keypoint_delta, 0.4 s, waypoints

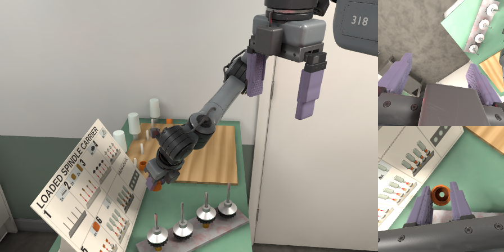R -106 578 730, -34 86 37, 74 0 67, 31. L 138 200 460, 0 100 0, -54 0 84, 94. Base. Camera 738, -1 47 88, 100 1 0

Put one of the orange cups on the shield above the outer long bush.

R514480393505500500485500489 L500500500500500500500500500 B500500500
